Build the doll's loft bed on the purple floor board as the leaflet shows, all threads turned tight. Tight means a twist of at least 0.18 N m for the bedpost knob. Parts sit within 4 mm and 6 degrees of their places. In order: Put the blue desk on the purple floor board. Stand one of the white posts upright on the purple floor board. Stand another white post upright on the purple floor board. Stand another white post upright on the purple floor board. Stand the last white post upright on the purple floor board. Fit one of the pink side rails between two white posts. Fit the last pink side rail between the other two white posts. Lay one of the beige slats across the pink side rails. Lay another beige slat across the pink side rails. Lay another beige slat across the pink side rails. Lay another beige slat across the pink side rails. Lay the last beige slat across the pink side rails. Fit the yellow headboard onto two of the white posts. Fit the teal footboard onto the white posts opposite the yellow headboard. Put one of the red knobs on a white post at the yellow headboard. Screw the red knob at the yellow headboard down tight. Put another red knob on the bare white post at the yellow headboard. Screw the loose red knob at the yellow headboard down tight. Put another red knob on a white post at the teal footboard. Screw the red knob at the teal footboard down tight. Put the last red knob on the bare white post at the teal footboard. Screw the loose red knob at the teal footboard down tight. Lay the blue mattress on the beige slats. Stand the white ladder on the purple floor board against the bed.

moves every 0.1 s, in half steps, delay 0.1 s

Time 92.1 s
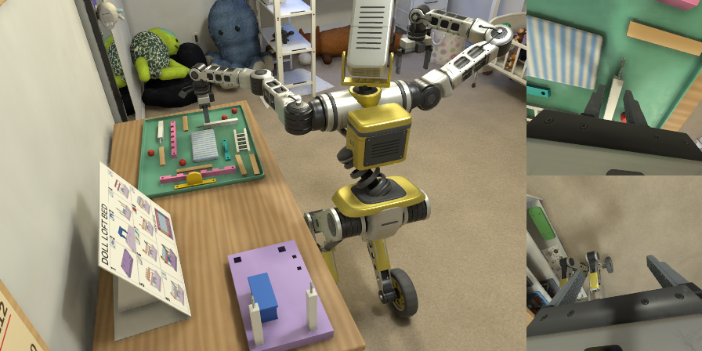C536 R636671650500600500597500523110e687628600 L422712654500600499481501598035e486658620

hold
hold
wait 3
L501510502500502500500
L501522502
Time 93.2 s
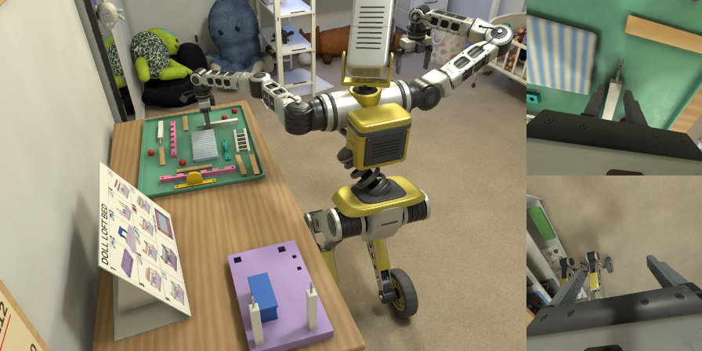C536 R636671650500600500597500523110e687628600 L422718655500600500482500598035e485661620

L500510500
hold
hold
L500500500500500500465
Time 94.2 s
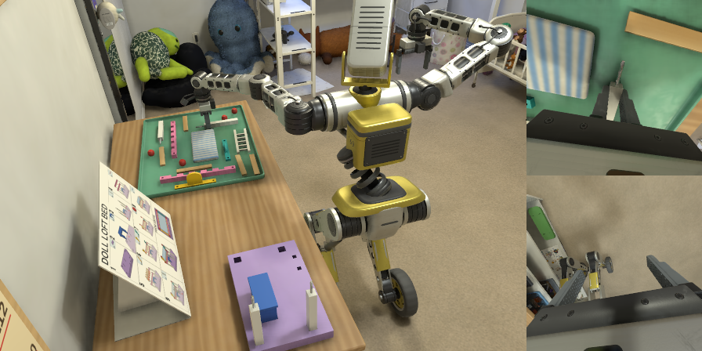C536 R636671650500600500597500523110e687628600 L422721655500600500482500598019e485662620

L500460500
L502450499
L500456500
L500474500
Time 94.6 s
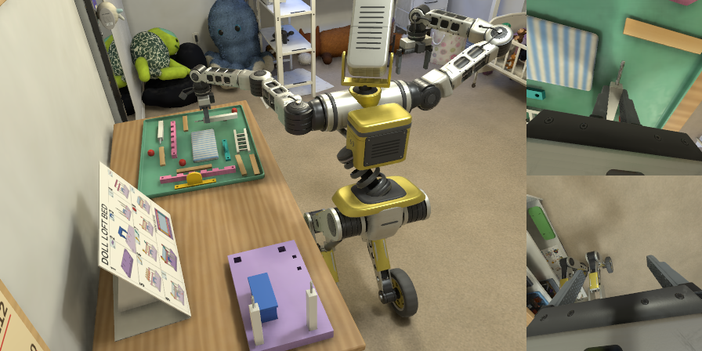C536 R636671650500600500597500523110e687628600 L422713655500600500482500598019e485659620

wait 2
L500500500
hold
B495500500
B483500500
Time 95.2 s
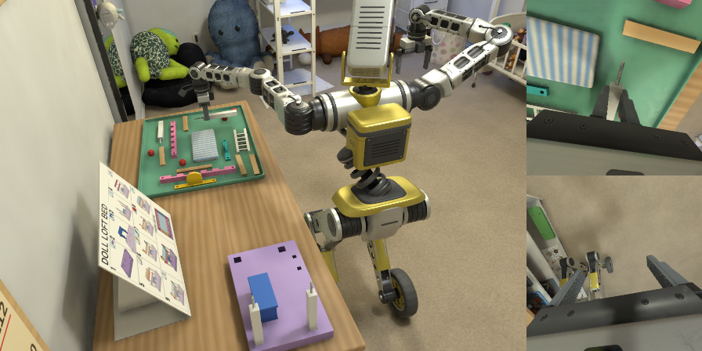C536 R636671650500600500597500523110e687628600 L422710655500600500482500598019e485657620

B467500500
B455500500
B452500500
B456500500
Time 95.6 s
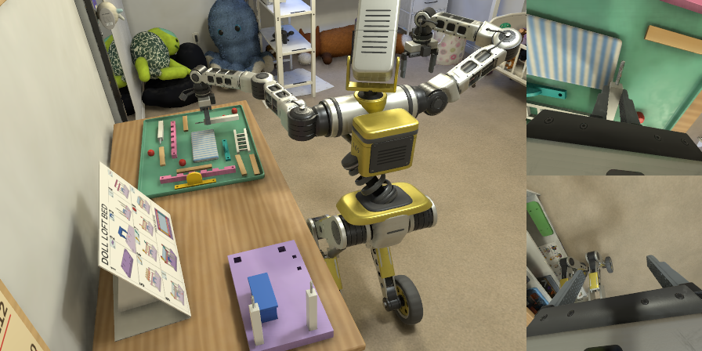C536 R639671637500600500597500523110e689628587 L425711643500600500482500598019e488657607

B468500500
B485500500
hold
hold
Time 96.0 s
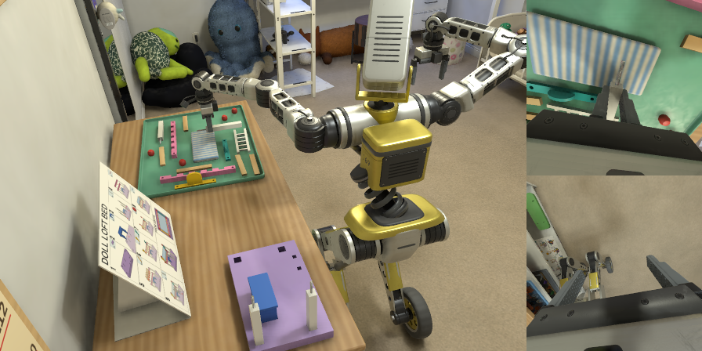C536 R642671623500600500597500523110e693628573 L428710628500600501482499598019e491657593

hold
hold
hold
L505496480496492499500
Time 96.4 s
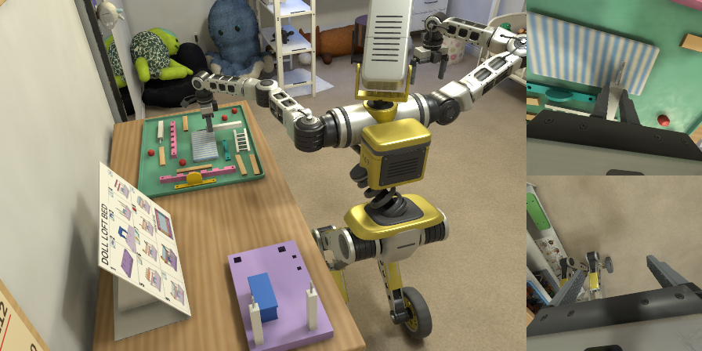C536 R642671624500600500597500523110e693628574 L428710629500600500482500598019e491657594

L508490456491482498500
L512484434485474498500
L514482419481466499500
L517478401477460500500
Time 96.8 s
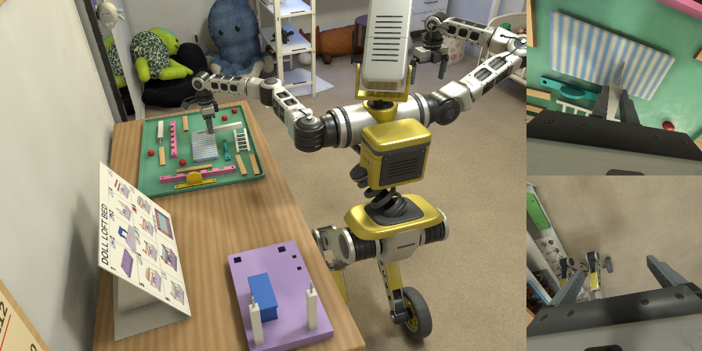C536 R642671624500600500597500523110e693628574 L429709623501600496473504596019e496657596

L520476386473454502500
L521474381470452505500
L521474381471454507500
L521472381471454508500
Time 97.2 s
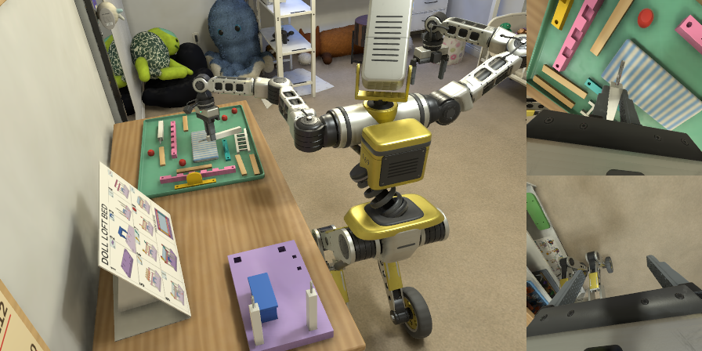C536 R642671624500600500597500523110e693628574 L434704597504597477441521578019e503658598

L519472380470454511500
L519474380468454512500
L519472382469456515500
L519472382468456518500
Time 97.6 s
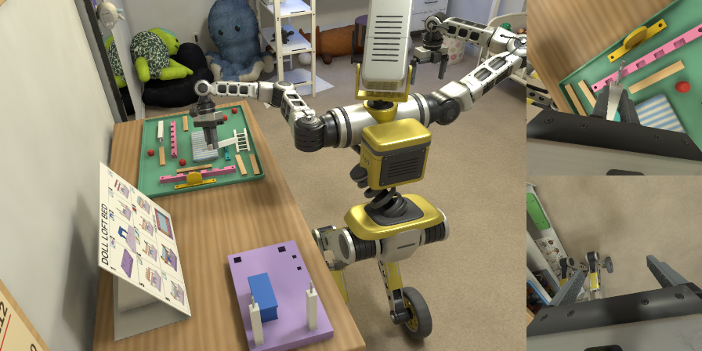C536 R642671624500600500597500523110e693628574 L438698571508591459417528547019e505662598

L521470381468458520500
L519470380469460522500
L519472382468462524500
L519474382466462527500
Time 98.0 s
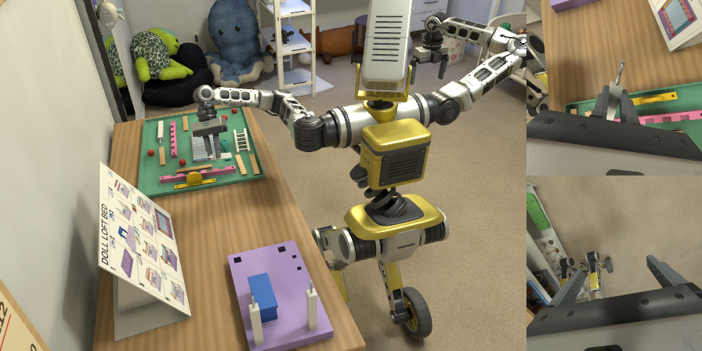C536 R642671624500600500597500523110e693628574 L443691545510581442403521512019e503670597

L519480388468464526500e472546481
L513508417477474519500e483544484
L507536454485486513500
L502542485
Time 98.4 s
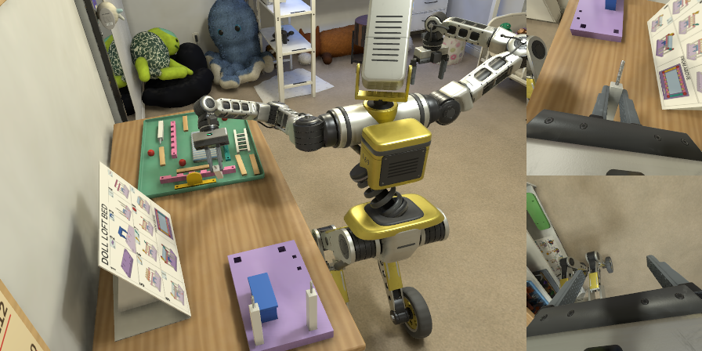C536 R642671624500600500597500523110e693628574 L447689522513569429401503484019e498679594

L499536502
L498524507500500500500
L497512505
L499504502
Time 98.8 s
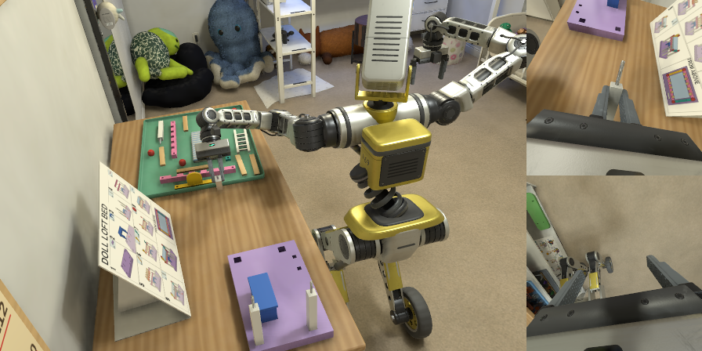C536 R642671624500600500597500523110e693628574 L447697521513567427402500482019e500686592

L501502502
hold
hold
L498502507500500500509
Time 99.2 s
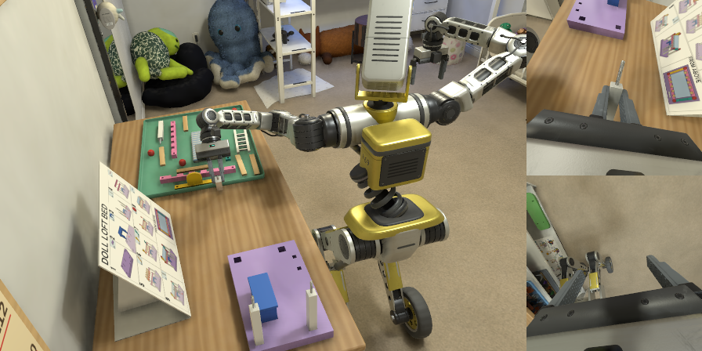C536 R642671624500600500597500523110e693628574 L447697521513567427402500482019e500686592

L496504516502498501500
L497498518509498502500
L496490516515500502500
L497486518524500503509
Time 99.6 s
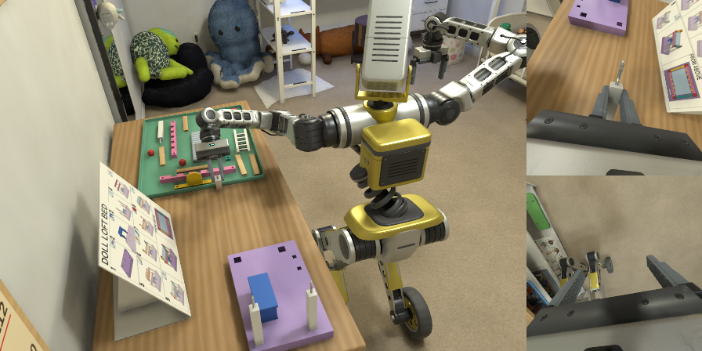C536 R642671624500600500597500523110e693628574 L447697524514569429402500481020e500685593

L497482524531500506500
L494478531536500508500
L492478538540500509500
L493480540542500508500
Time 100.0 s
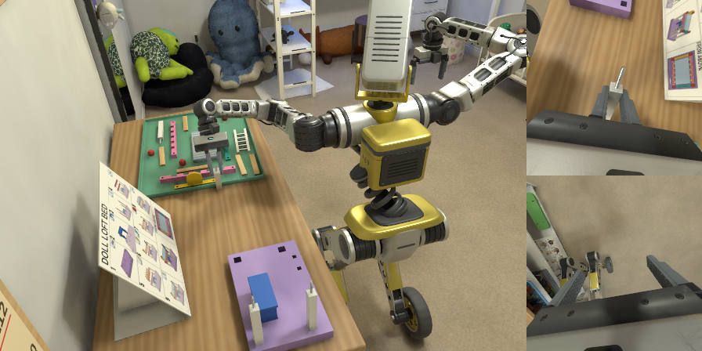C536 R642671624500600500597500523110e693628574 L446694529510583445402500481020e497674595

L493482540543500506500
L493484542543500506500e494426500
L492488542542500508500e503412497
L492492538538500508500e505424494
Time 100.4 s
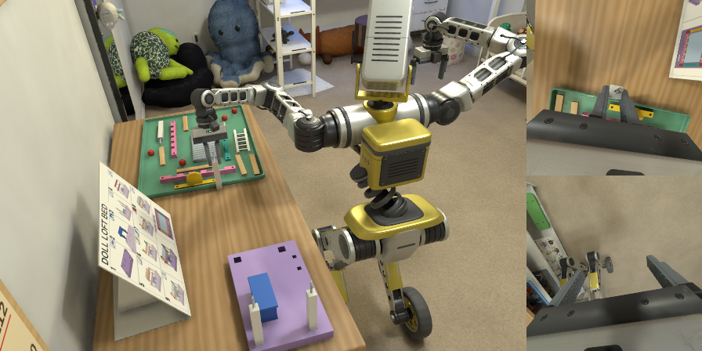C536 R642671624500600500597500523110e693627574 L444690538505597475402500481020e494658595

L494492531529500506500
L496496522520500505500
L498498513513500502500
hold
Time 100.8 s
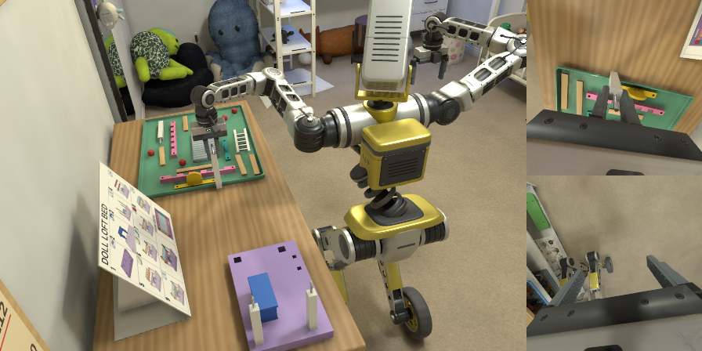C536 R642671624500600500597500523110e693628574 L443688545500600497402500481020e495646594

L501500502502500499500
hold
hold
L500480500500500500490e505472494
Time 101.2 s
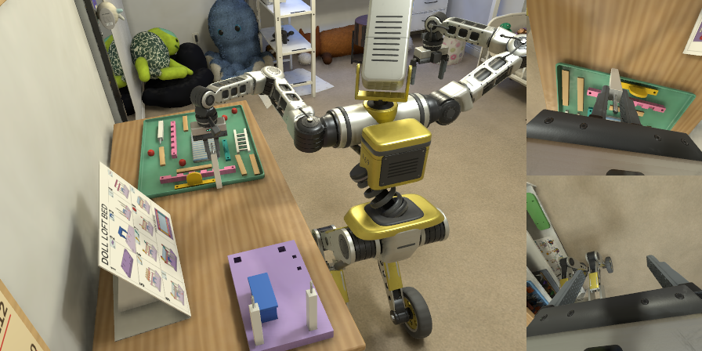C536 R642671624500600500597500523110e693628574 L443688545500600500402500481020e495645594

L501460496e507450490
L507454473501500502500e497452484
L515462444501498502500e484460480
L523478416501498504500
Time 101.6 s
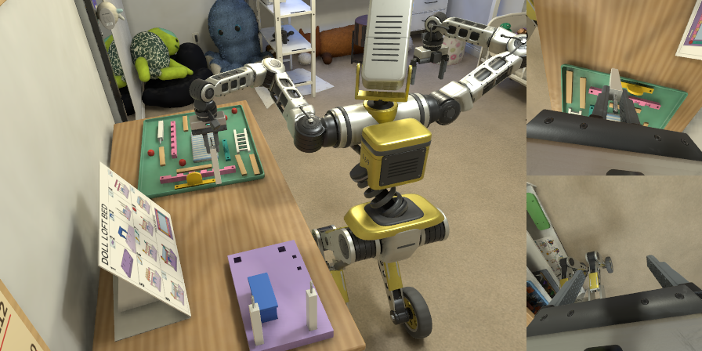C536 R642671624500600500597500523110e693628574 L444680541499600500402500481019e495638592

L528490396501498504500
L528496390501498504500
L530498389499498504500
L531498387499498504500
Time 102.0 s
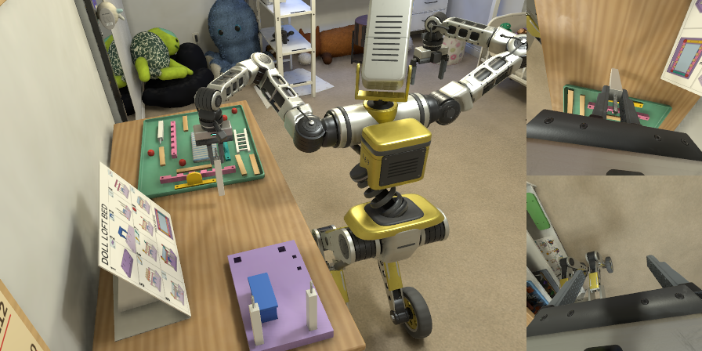C536 R642671624500600500597500523110e693628574 L450678519496600502402497480019e486629583

L529498387
L529498387499498504500
L529498387499498504500
L529496387499498504500
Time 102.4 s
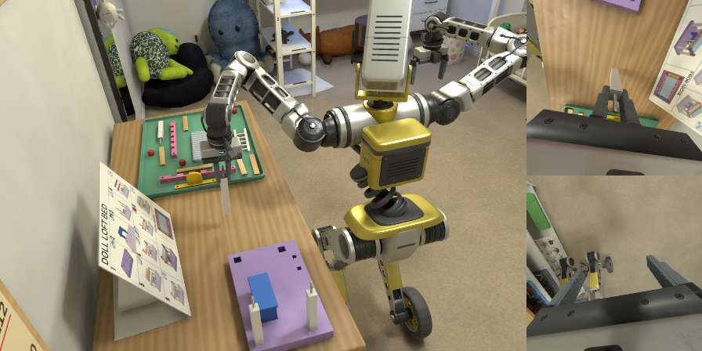C536 R642671624500600500597500523110e693628574 L456678494493600502403494478019e473621567

L529496387499498504500e466472391
L529498387499498504500e467484387
L528498390501498504500e467500387
L524498403
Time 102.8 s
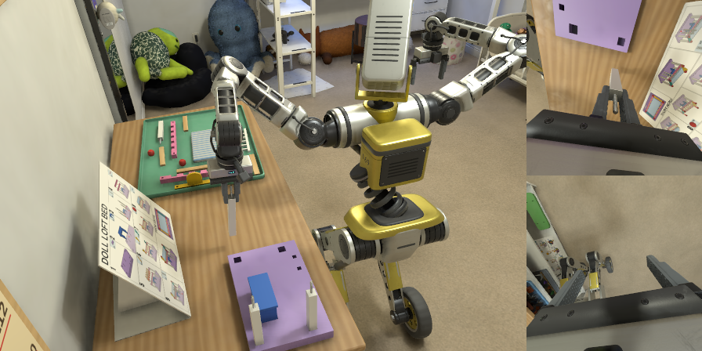C536 R642671624500600500597500523110e693628574 L463677473490599503403491477019e465615543

L519500422499500502500
L513504444
L508510462499498502500e489516464
L503512480e484524480
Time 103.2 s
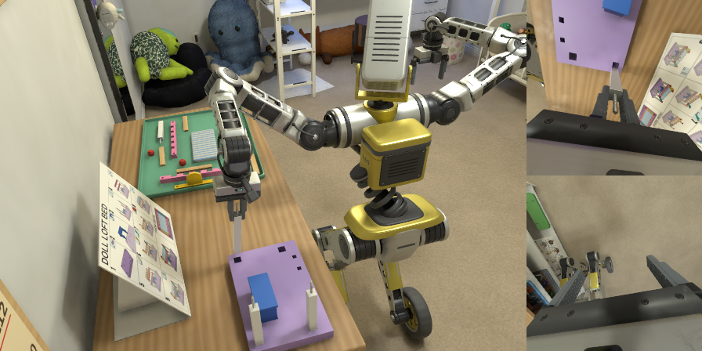C536 R642671624500600500597500523110e693628574 L467678455489599504403490477019e462615524

L500508492e487520491
L501502498e493510498
hold
L500500500
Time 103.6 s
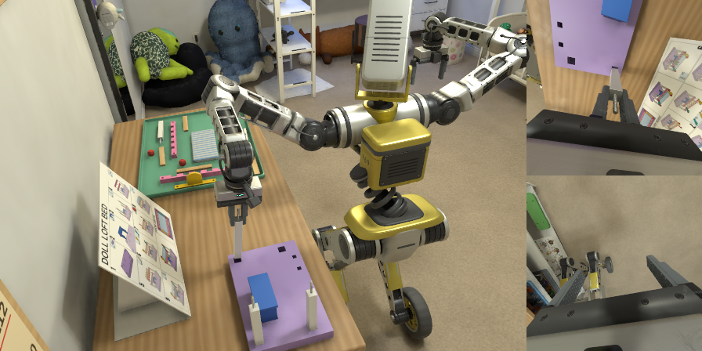C536 R642671624500600500597500523110e693628574 L468679453488599503404489476019e459620521

hold
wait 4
L498510499501502502500e494508495
L498520499503502503500e491516490
L499520498e489520491
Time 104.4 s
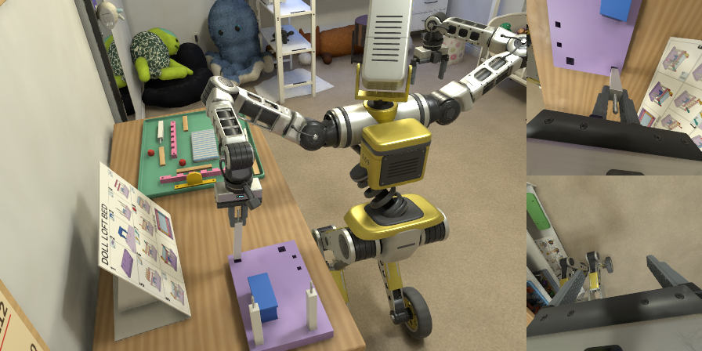C536 R642671624500600500597500523110e693628574 L467681453487599504404488476019e459620521

L501512498e490518495
L505506496e494510495
L509502495e498504494
L503502497497500497500
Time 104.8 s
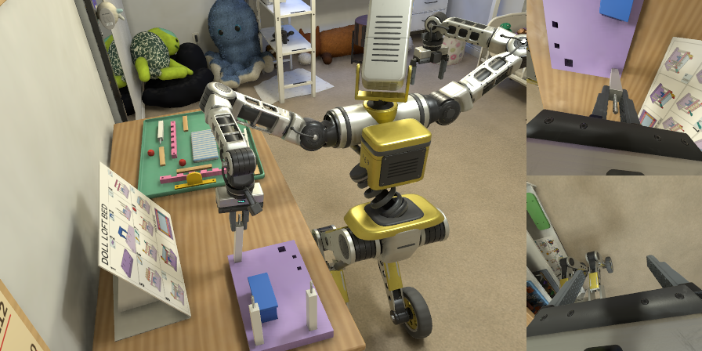C536 R642671624500600500597500523110e693628574 L468683452486599505404488476019e457624519

L497504503495500491500
L483506511488500481500
L472508517484500473500
L481504512488500481500
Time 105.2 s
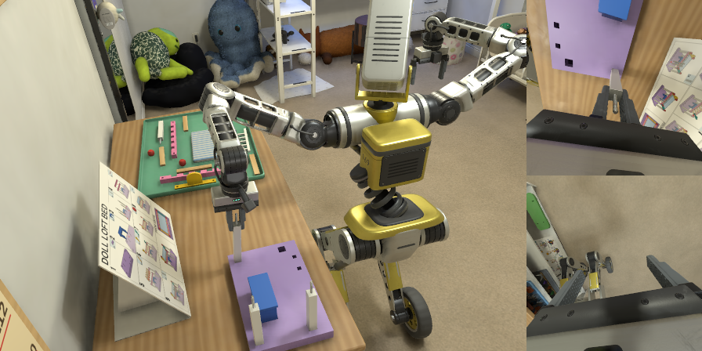C536 R642671624500600500597500523110e693628574 L465684454495600499403495477019e456625523

L493502504
L500500500
hold
L500502500
L500510500
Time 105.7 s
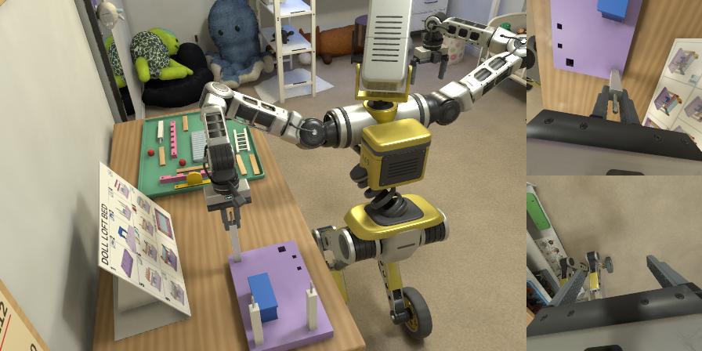C536 R642671624500600500597500523110e693628574 L464685455500600496403499477019e455627528

L500520500
L500518500
L498512501
hold
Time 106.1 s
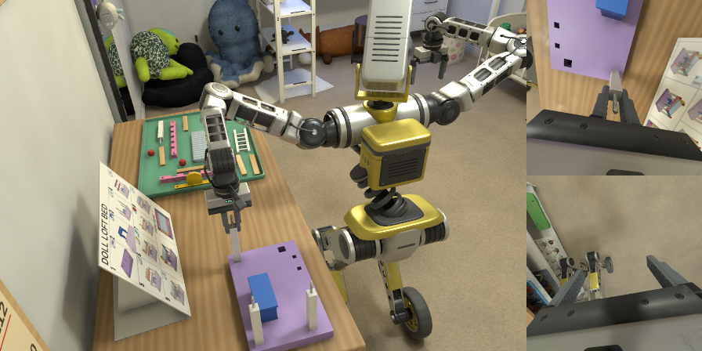C536 R642671624500600500597500523110e693628574 L464688455500600496403499477019e454628528

hold
L500502500500500500516
hold
hold
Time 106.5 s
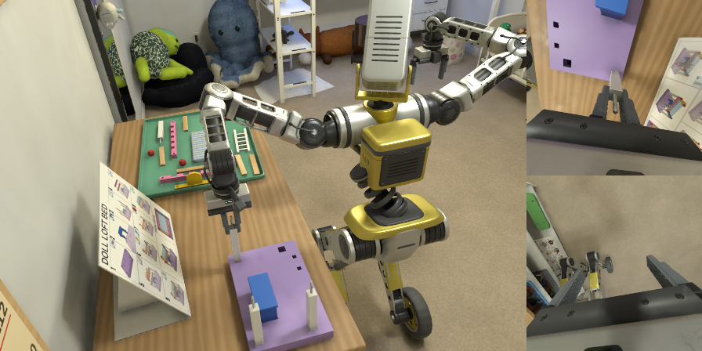C536 R642671624500600500597500523110e693628574 L463689455500600496403499477019e454628528

hold
L500496500
L500478500
L501456502
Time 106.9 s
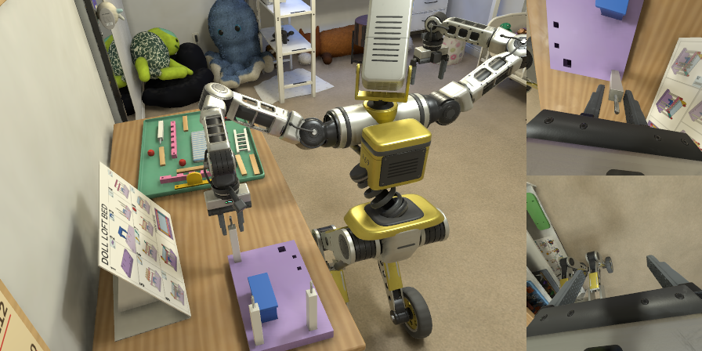C536 R642671624500600500597500523110e693628574 L463688455500600496403500477035e454628528

L498434507
L492424515
L471448544
L449482575502502499500
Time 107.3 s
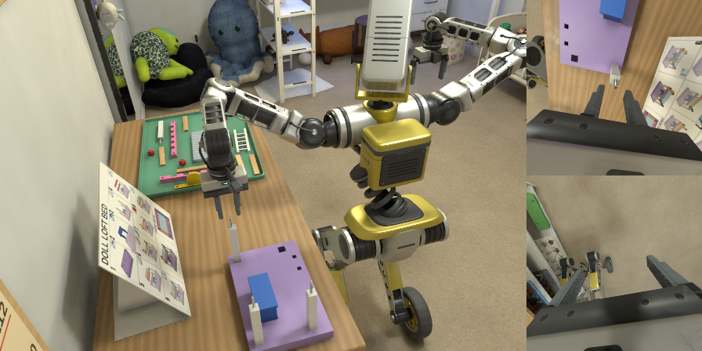C536 R642671624500600500597500523110e693628574 L462674457500600496403499477035e456625530

L437512591
L434530594
L435538596502502501500
L435538598
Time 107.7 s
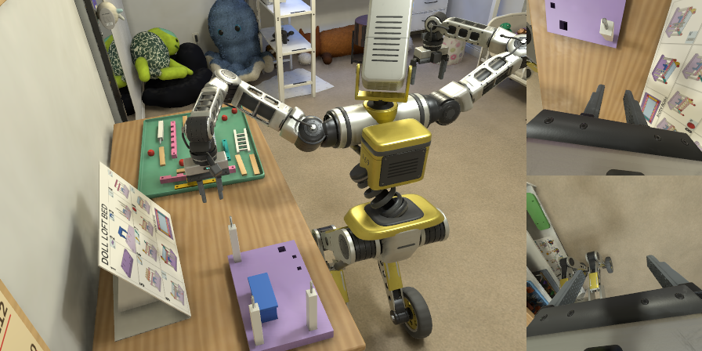C536 R642671624500600500597500523110e693628574 L448677477501600496402500478035e459626548

L435538596
L434538594
L435538596502502501500
L435536596
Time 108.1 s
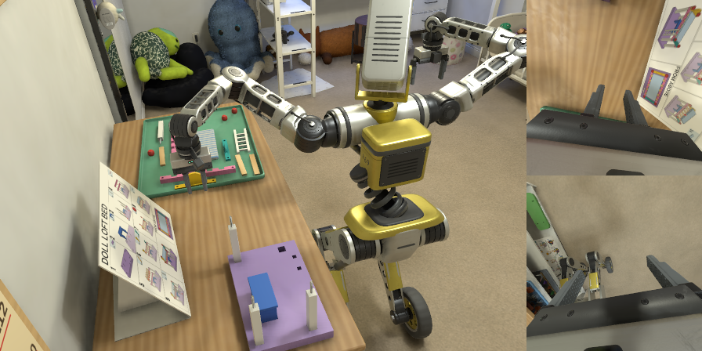C536 R642671624500600500597500523110e693628574 L433686499500600497402500479035e464631564

L435536596502502501500
L434536594
L434536594502502499500
L435538596
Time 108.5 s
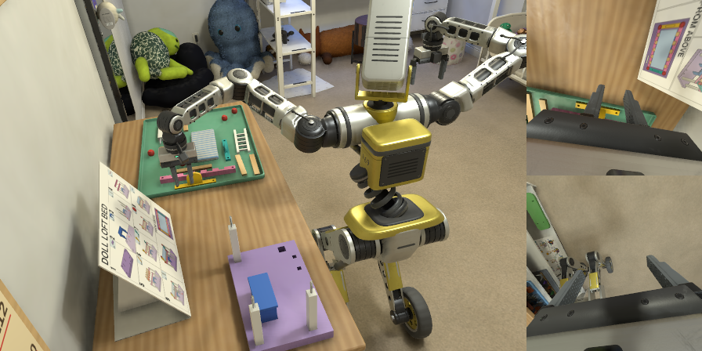C536 R642671624500600500597500523110e693628574 L421693517500600498402500480035e468637573

L436538596502502501500
L436536594
L434536594
L433536593501502502500
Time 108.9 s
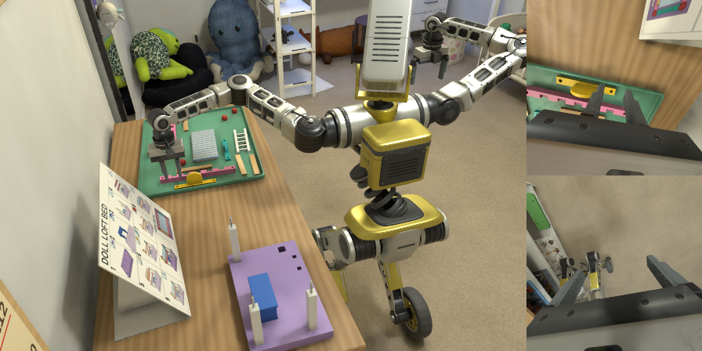C536 R642671624500600500597500523110e693628574 L405703541501600499402500481035e469643576

L439532585502502501500
L449528573
L460522556
L470516540501502502500
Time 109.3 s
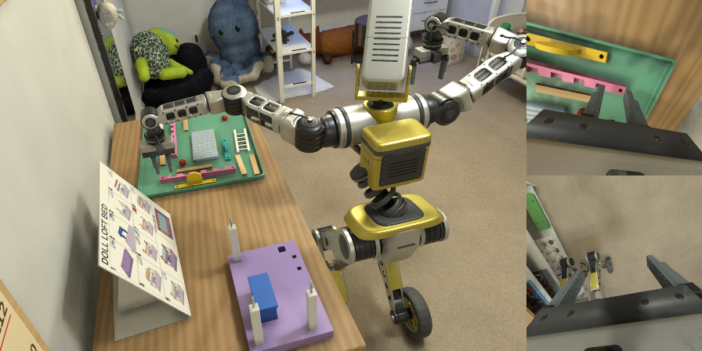C536 R642671624500600500597500523110e693628574 L394709558501600499402501482035e464650572

L483506520
L495500504
hold
hold
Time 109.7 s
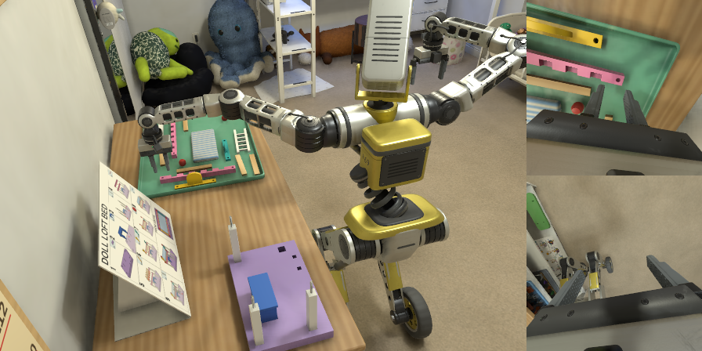C536 R642671624500600500597500523110e693628574 L390711563500600499401500483035e461653569

B501500500
B507500500
B517500500
B528500500
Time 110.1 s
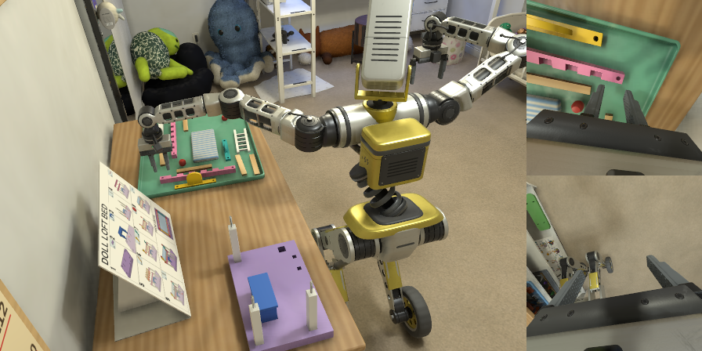C536 R642671626500600500597500523110e692628575 L389711565500600500401500483035e461653571

B539500500
B549500500
B556500500
B561500499
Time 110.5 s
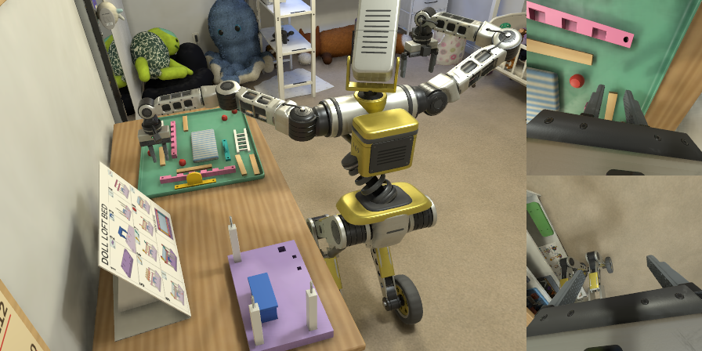C536 R637671644500600500597500523110e689628591 L385711583500600500401500483035e458653586

B563500499
B564500500
B563500500
B559500500
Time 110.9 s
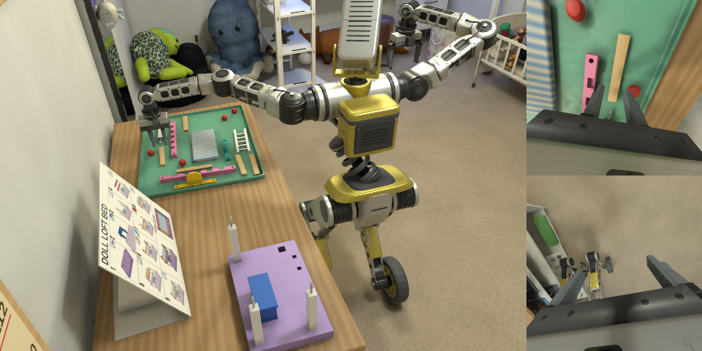C536 R631671671500600500597500523110e682628617 L379711611500600500401500483035e451653614

B552500500
B544500500
B535500500
B525500500
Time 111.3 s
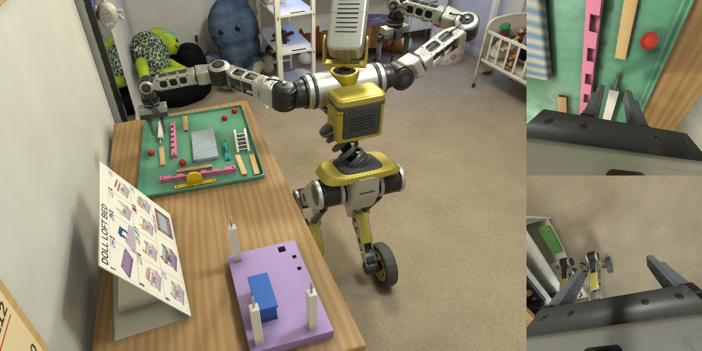C536 R626671693500600500597500523110e677628641 L373711632500600499401500483035e446653637

B513500500
hold
hold
hold
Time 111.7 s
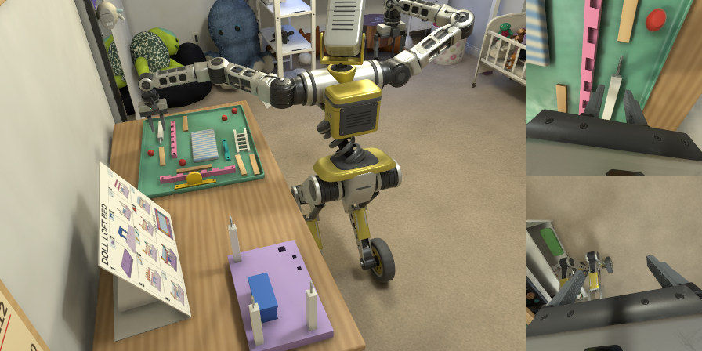C536 R625671697500600500597500523110e675628647 L372711637500600500401500483035e444653644

hold
hold
L500504500
L500506500
L502506499
